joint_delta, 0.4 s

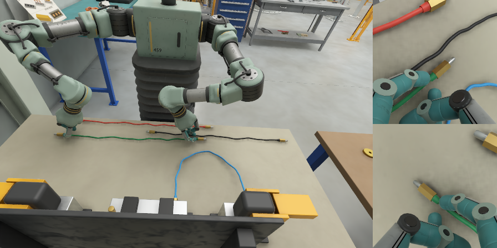R joints 90 57 -120 119 -155 112 122, 390 -416 882, 0 -50 -87, 0 87 -50, 24, tips 0 29 102, 13 7 147, -14 8 146. L joints 82 17 -110 114 -146 128 147, 371 149 882, -2 50 -86, -4 86 50, 23, tips 0 -28 102, 14 -8 146, -13 -8 146. Torso joints 410. Base. Camera 932 69 1484, -72 4 -69, -1 100 7

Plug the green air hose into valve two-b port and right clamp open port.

R473509501477490468501499t500500500i500500500m500500500 L482520489501482481505501t500500499i500500500m500500500 B500500500
